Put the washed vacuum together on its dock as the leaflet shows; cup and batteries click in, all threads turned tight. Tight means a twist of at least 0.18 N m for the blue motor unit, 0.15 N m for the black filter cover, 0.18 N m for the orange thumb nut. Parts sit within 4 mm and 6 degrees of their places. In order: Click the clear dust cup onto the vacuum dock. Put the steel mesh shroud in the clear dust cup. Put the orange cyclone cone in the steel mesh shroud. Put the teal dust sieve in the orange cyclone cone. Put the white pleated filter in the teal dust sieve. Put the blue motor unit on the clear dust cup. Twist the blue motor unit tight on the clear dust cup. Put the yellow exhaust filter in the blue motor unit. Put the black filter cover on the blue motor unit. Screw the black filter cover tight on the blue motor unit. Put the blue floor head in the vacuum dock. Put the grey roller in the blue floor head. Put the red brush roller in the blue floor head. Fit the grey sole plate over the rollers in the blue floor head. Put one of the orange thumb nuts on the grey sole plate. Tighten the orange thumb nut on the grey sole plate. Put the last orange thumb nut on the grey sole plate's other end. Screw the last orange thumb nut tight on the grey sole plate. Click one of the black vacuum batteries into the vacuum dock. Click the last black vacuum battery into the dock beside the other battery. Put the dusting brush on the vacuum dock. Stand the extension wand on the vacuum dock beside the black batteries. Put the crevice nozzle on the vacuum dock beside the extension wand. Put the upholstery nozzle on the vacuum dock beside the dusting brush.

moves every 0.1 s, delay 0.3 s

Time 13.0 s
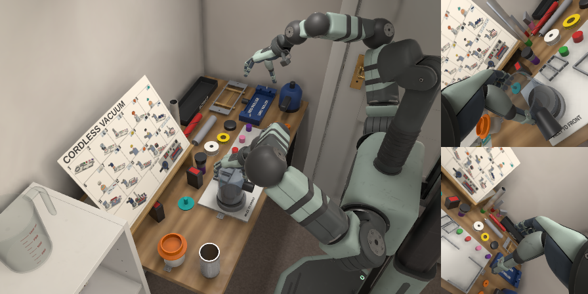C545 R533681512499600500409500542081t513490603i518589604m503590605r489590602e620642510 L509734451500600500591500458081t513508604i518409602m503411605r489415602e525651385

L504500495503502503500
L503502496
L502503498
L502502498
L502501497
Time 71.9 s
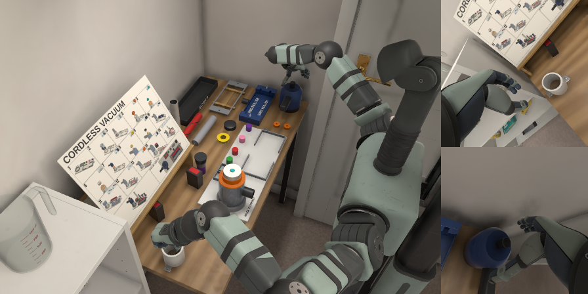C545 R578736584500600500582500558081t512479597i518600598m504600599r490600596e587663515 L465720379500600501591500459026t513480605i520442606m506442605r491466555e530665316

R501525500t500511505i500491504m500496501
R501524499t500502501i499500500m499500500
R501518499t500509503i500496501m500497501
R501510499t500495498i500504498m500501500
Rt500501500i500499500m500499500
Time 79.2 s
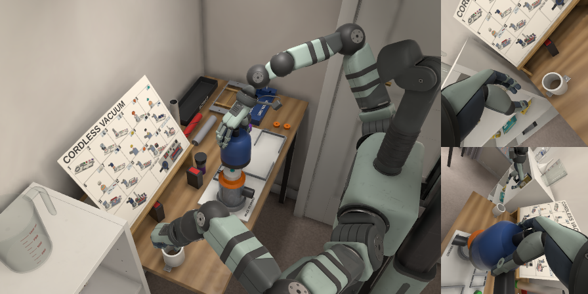C545 R510699457501600499422500438081t512487602i518591603m503589605r490584602e595640499 L465721379500600501591500459026t513480605i520442606m506442605r491466555e530665316

R502520499500499500500
R502512501
R502503501
hold
hold
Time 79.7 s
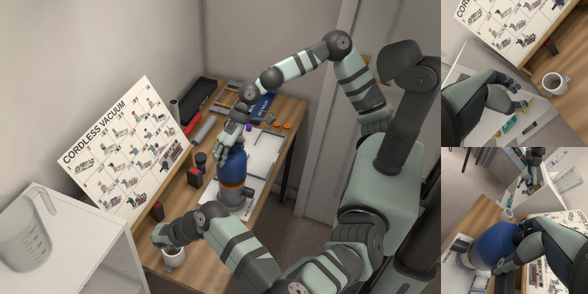C545 R507710450501600499431500427081t512488602i518591603m503589605r490585602e586644498 L465721379500600501591500459026t513480605i520442606m506442605r491466555e530665316

hold
hold
R501497501
hold
R502497501
hold
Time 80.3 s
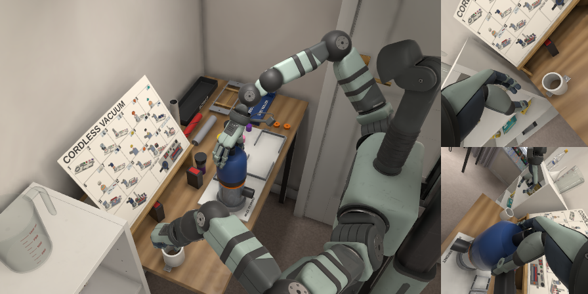C545 R507711450501600499431500428081t512488602i518591603m503589605r490585602e586645498 L465721379500600501591500459026t513480605i520442606m506442605r491466555e530665316

hold
Rt500537503r501496501
R503497500500500501500
R505496500500501503500
R505496501499501503500
R504498501
R502501501
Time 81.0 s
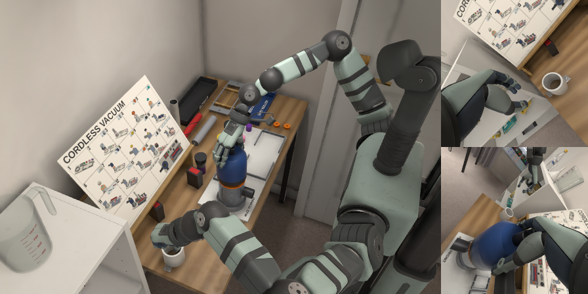C545 R507711450501600498431500428081t512488602i518591603m503589605r490585602e586645498 L465721379500600501591500458026t513480605i520442606m506442605r491466555e530665316

R501502500
R501505500
R502508500
R502510500
R502511500
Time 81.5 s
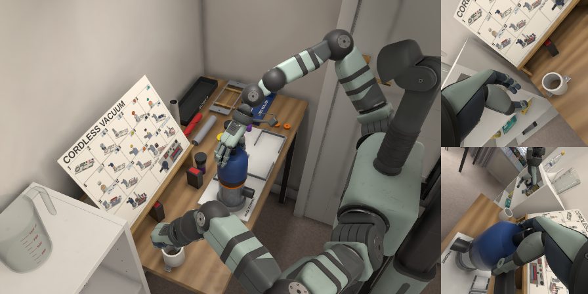C545 R508712450498600497430497428081t512488602i518591603m503589605r490585603e588645500 L465721379500600501591500458026t513480605i520442606m506442605r491466555e530665316

R502508500
hold
R502499500
hold
Rt502538503i498484504r502495501
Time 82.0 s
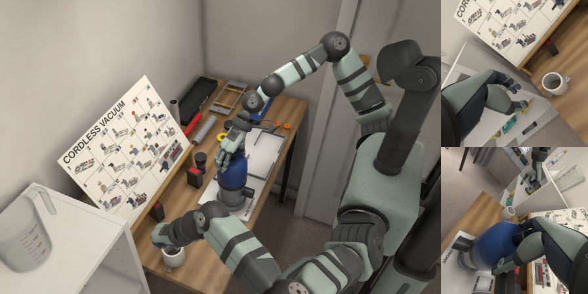C545 R508718450498600497430497428081t511488602i518591603m503589605r490585603e586647500 L465721379500600501591500458026t513480605i520442606m506442605r491466555e530665316

R502499500500505500500t502533504i498487504m500493500r502496501
R502499500501515500500t502530504i498488503m500494500
R502499500501527500500t502528504i498489503m500495500r501497500
R502500500501538500500t502526504i498490503
R502500500500545500500t502525504m501495500
R501500500501547500500t502524504i498490503
